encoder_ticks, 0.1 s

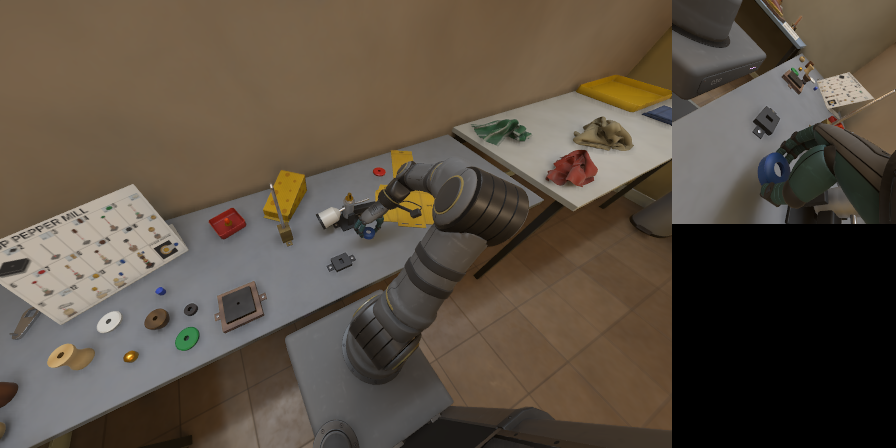R joints 79 27 42 110 15 70 -127, 343 -154 60, 0 0 -100, 14 99 0, 34, tips 13 15 104, 20 62 105, 5 61 105. Torso joints 353. Base. Head -26 52. Camera 7 125 638, 56 -27 -79, -44 -90 0
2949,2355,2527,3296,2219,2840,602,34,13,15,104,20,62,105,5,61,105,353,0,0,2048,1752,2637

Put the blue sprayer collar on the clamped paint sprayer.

2901,2365,2553,3187,2170,2978,586,20,15,34,100,19,52,104,5,51,102,353,0,0,2048,1753,2637
